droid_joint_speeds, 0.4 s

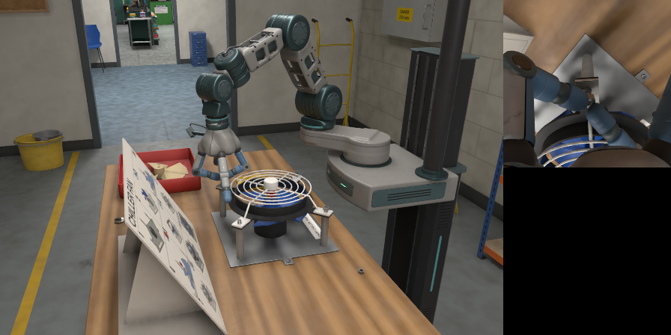R joints 44 -72 27 94 -5 60 -143, 533 92 103, -4 3 -100, -100 8 4, 5, tips 0 -12 127, 128 0 134, 0 12 127, -122 0 140. Torso joints 597. Base. Camera 723 1159 597, -23 -90 -38, -97 25 -1

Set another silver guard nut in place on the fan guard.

[0.00, 0.00, 0.02, 0.01, 0.01, -0.03, -0.03, 1.00, 0.000, 0.000, 0.000, 0.000, 0.000, 0.000, 0.000, 0.000, 0.000, 0.000, 0.000, 0.000, 0.000, 0.000, 0.000, 0.000]
